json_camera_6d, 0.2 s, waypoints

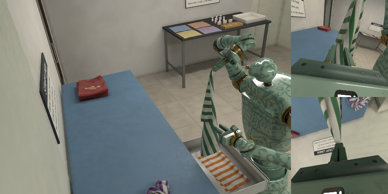R 373 -151 1355, -74 65 17, 23 48 -85, 2. L 398 167 1388, -43 -38 82, 90 -30 33, 26. Base. Camera 1986, -9 -85 -51
{"right": {"position": [0.373, -0.151, 1.355], "rotation": [0.632, 0.587, 0.505, 0.229, 0.481, -0.846], "gripper": 0.002}, "left": {"position": [0.398, 0.167, 1.388], "rotation": [-0.115, -0.875, -0.470, 0.896, -0.296, 0.332], "gripper": 0.026}, "base": [0.000, 0.000, 0.000]}

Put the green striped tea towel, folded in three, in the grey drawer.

{"right": {"position": [0.373, -0.151, 1.355], "rotation": [0.632, 0.588, 0.505, 0.229, 0.481, -0.846], "gripper": 0.004}, "left": {"position": [0.393, 0.154, 1.407], "rotation": [-0.111, -0.873, -0.476, 0.884, -0.305, 0.354], "gripper": 0.026}, "base": [0.000, 0.000, 0.000]}
